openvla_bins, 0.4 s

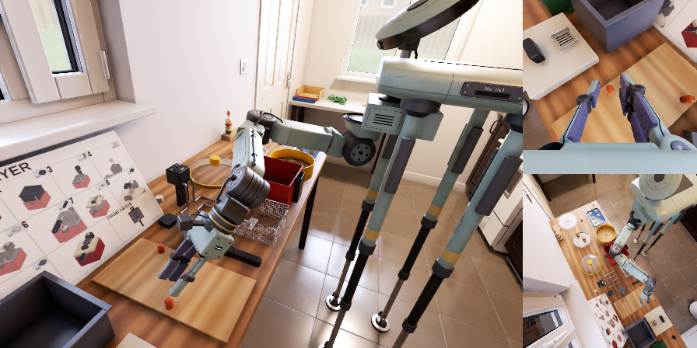R -180 220 529, -62 78 2, -52 -44 73, 32. Base. Camera 546, 7 -87 -48

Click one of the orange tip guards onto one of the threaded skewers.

120 151 135 128 128 128 63 128 128 128
